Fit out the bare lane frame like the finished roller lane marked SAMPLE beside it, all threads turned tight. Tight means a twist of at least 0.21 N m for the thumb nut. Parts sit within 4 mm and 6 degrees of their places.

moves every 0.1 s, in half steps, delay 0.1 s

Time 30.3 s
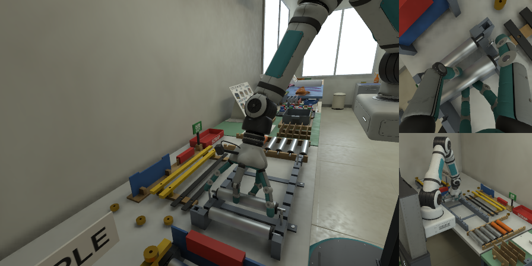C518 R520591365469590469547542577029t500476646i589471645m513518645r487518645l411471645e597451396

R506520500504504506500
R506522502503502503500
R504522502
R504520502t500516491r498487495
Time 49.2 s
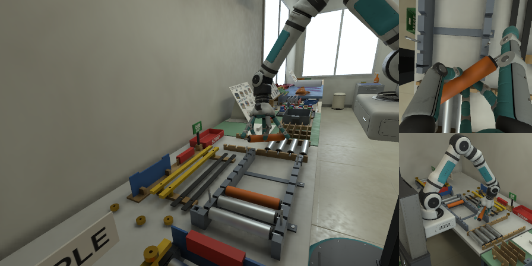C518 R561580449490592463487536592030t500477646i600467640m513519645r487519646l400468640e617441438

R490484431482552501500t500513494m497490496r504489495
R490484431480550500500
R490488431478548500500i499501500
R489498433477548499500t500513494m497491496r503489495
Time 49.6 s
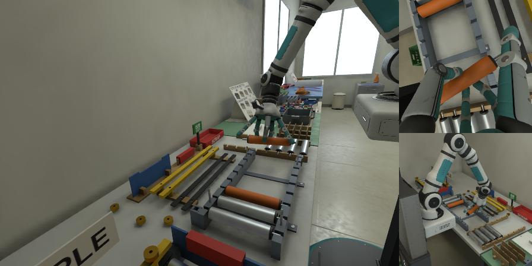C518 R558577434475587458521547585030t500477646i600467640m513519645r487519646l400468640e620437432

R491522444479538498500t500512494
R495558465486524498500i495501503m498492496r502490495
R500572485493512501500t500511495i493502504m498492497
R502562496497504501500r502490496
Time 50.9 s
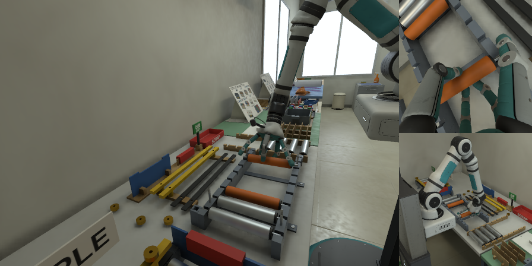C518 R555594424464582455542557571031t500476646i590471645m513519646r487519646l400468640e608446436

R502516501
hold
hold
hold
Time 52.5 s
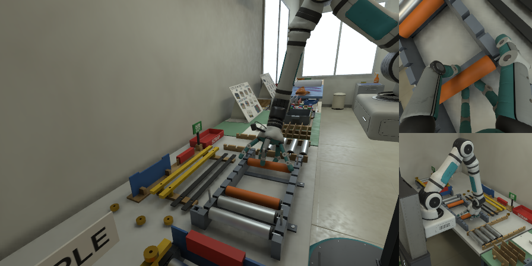C518 R556598424463582456542557570041t500471647i589471645m516523646r483523646l401467640e605449437

R517444520502496501500i506498497l497499498
R513426525506488500500t500499500i514495492m501501500r499500500l494498495
R512436533513476501500i516495491r499501500l495498496
R517468546517464501500i515495490l491497492
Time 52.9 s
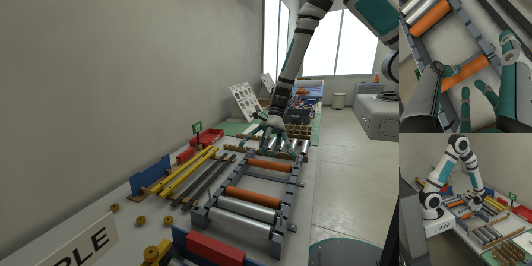C518 R558585428465583456537555575042t500471647i598468641m516523646r483523646l398467639e614441435

R519496558520458500500i511497492m501501501l490497492
R520506561520454500500i506498495
R521506559520452500500i504499496l493498494
R521506559517452501500i503499497
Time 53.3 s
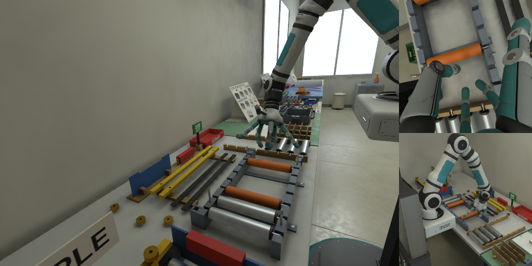C518 R562584440478589459510544589044t500470647i610464632m517525647r483524646l391465633e618440436

R521506559515452500500l497499497
R521506559514452497500
R521506559512452497500
R519504558510450498500l498499498
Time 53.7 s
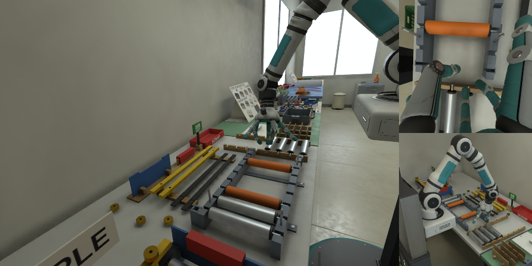C518 R567586453492593464478534592044t500470647i612464630m517525647r483524646l389464631e617442441

R519506558508450497500
R521506559506450496500
R521506559504450495500l499500499
R521506559504450495500
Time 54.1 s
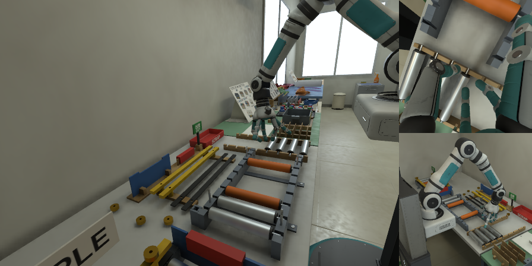C518 R571587466507595468446530579044t500470647i612464630m517525647r483524646l387463629e614446445

R519506558502452494500
R520506556500452494500
R516510546498460495500
R512516529498474495500
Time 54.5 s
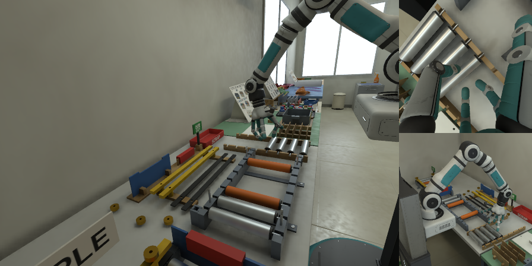C518 R576589478521594474423533555044t500470647i612464630m517525647r483524646l387464629e612451450

R507516514499488497500
R504508506
hold
R501498498502500501500
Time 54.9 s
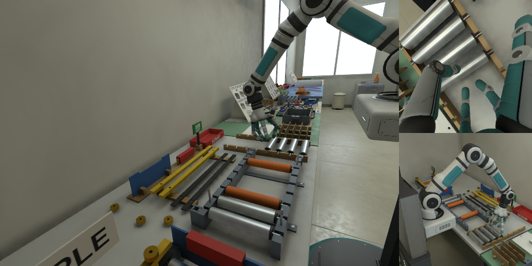C518 R577592481525593474419534548044t500470647i612464630m517525647r483524646l387464629e610455453

R501498498
hold
R503506497
R507518494
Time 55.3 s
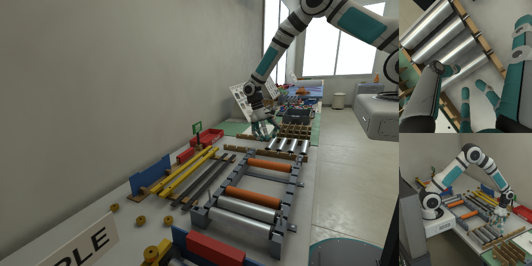C518 R577592481524594475419534548044t500470647i612464630m517525647r483524646l387464629e610455453

R510530491
R511534489
R510532491
R509526493
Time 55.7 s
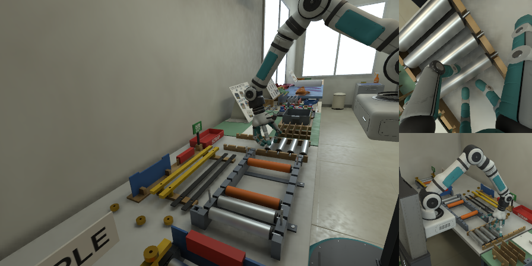C518 R578599479525594475419534548044t500470647i612464630m517525647r483524646l387464629e608457454

R507518494
hold
hold
hold
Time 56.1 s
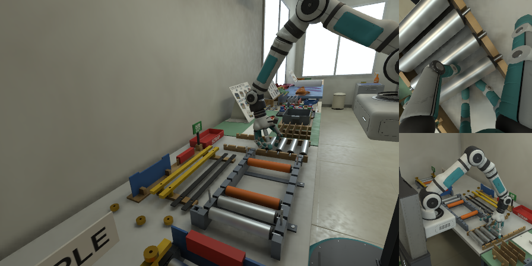C518 R579602478524594475419534548044t500470647i612464630m517525647r483524646l387464629e607459455

Rt500504500m498496500r502498500
Rt500506500m497495500r503496500
Rm497495500
Rt500501499m499499499r501498500
Rt500505497i499500501m497496497r502497498l502500502
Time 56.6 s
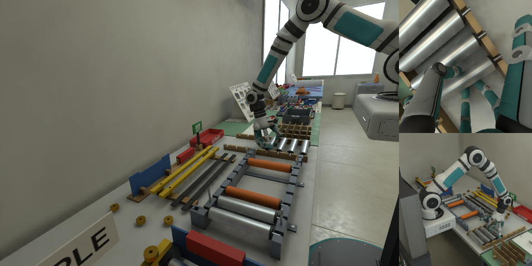C518 R579602478524594475419534548035t500475647i612464630m515521647r485521646l387464629e607459455

Rt500510495i494502505m495493496r504494497l505501505
Rt500515493m493489494r507490494l506502505
Rt500518490i494502505m491486492r509487492l506502505
Ri494502505l506502505
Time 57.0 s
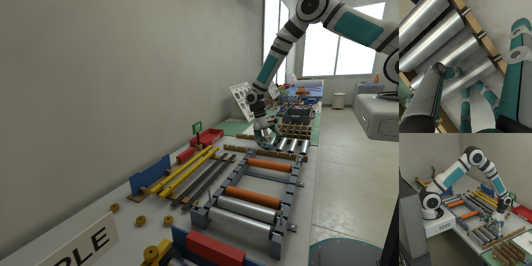C518 R579602478524594475419534548031t500477646i608465633m513520646r487520645l391464633e607459455

Rt500517491i494502505m493487493r505488494l506502505
R502484501i494502504m495487493l506502505
R502460501500500500500i494502504r503488494l506502505
R498434490500504500500i494502504m496487494l505502504
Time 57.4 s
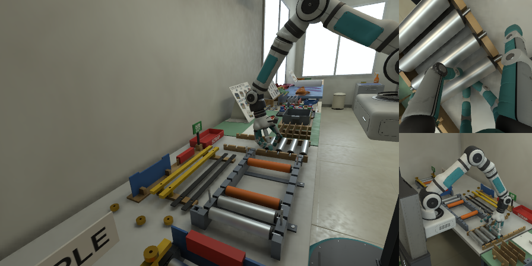C518 R579601478525594475419534548029t500477645i601467639m511519645r489519645l396466637e607458455

R488414471502512501500i493502504l503501502
R477422447506526502500
R465448424507538503500m497486494r502488495
R458474409505546504500i497501501
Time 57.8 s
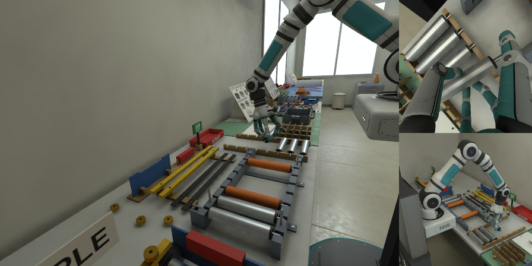C518 R576586472521594475424532557029t500477645i594470643m511519645r489519644l402468641e613448446

R454484403503550503500
R454486403502550505500t500516492i497501501m498486495r501487495
R454486403502550505500
R456488403500550504500
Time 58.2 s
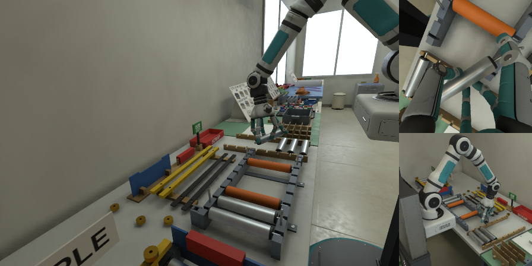C518 R566582452510596473448528581029t500477646i590471644m512519645r488519645l403468642e614442436

R454488403498550506500t500515492m499487495r500489496
R454488403496550505500t500514493m501488495r499490496
R457488402494550504500m501489496
R454486403492550503500t500513494m502489496r498491497
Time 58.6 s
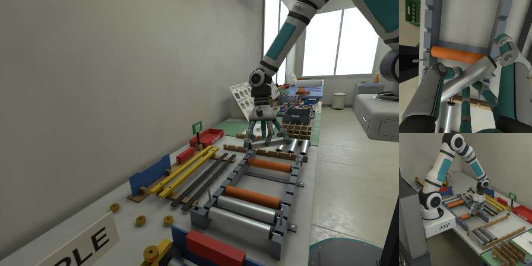C518 R556580431497596472479527594029t500476646i589471645m512518646r488518645l403468642e615438426

R456486403491550505500m502490496
R454486403490550504500t500512494m502490497r497491497
R454488403488550503500m502491497
R453492404488548503500r497492498
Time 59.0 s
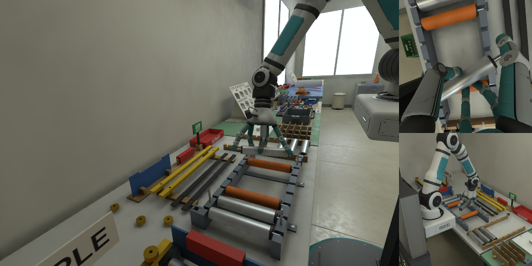C518 R546577410484594471514531594030t500476646i589471645m513518645r487518645l403468642e615436417

R457498406485548505500
R465520422486538503500
R479554452490524502500
R490568478495512502500
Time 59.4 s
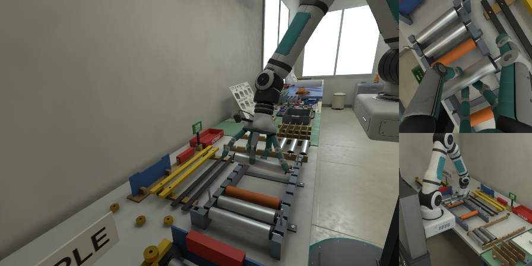C518 R536578391473591469543540581030t500476646i589471645m513518646r486518645l403468642e612438409

R498560495m503492497
R502536501
R504514502
Rt500513493m502491498
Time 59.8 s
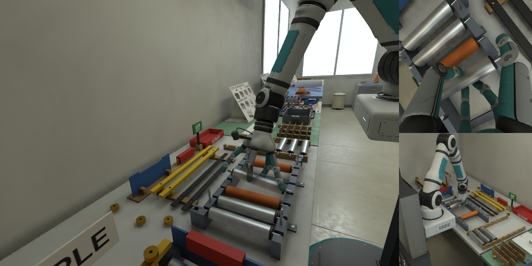C518 R534590388471590469547542578031t500476646i589471645m514518645r486518645l403468642e603444408

R502498501t500514492m501491497r499491496
hold
R501502503498500499500
R500508504498498495500t500516492m499488495r501488495
